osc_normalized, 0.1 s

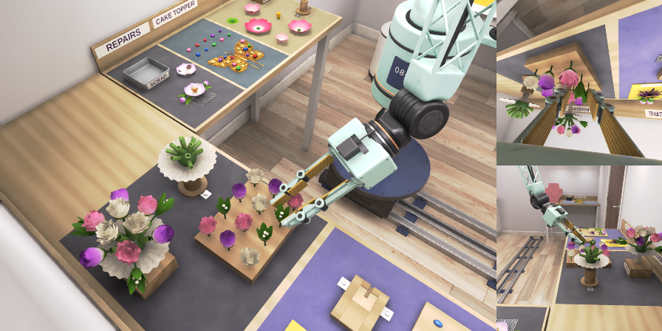R 944 34 97, 72 -39 -57, 47 88 -1, 45. Camera 1332 248 778, -49 -41 -77, -64 77 -1

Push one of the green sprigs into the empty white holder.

[0.012, -0.010, -0.009, 0.000, 0.000, 0.000, 0.82]
